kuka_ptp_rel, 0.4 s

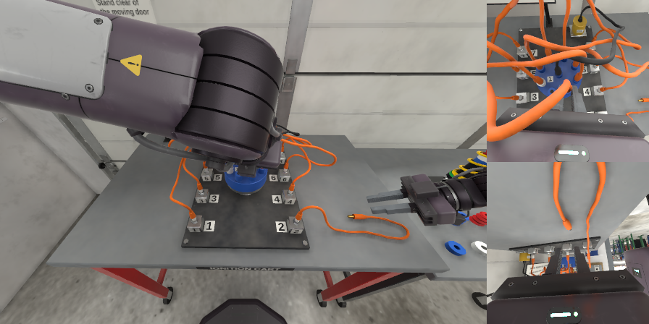R joints 91 104 -86 108 -70 54 30, 374 -351 62, 18 81 -56, -98 22 0, 24. L joints 144 16 -102 120 -69 12 7, 427 -25 161, 55 -10 -83, -18 -98 0, 13. Torso joints 554. Base. Head 0 43. Camera 136 -2 440, 73 0 -68, 0 -100 0

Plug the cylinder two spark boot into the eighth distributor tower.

R: PTP_REL {A1 -1.60, A2 0.28, A3 -2.87, A4 0.75, A5 4.33, A6 -1.11, A7 0.08}
R: GRIP(27.8)
L: PTP_REL {A1 -0.69, A2 -0.50, A3 -0.30, A4 0.31, A5 0.28, A6 -1.00, A7 0.63}
L: GRIP(0.0)
